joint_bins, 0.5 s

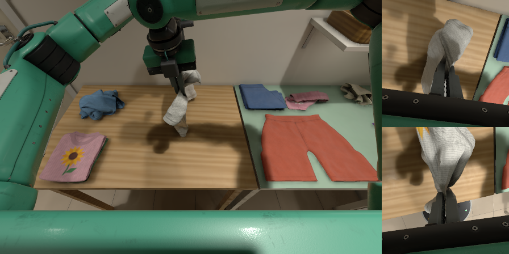R joints 117 11 -96 102 110 -92 89, 478 31 315, 10 -15 -98, -1 -99 15, 4. L joints 93 14 -71 67 -95 99 53, 719 35 315, 11 -15 -98, 0 -99 15, 4. Torso joints 574. Base. Head 0 53. Camera 130 0 597, 60 0 -80, 0 -100 0

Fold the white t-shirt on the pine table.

149 154 131 148 137 108 121 0 140 106 135 115 130 122 139 12 128 128 128 128 128 128
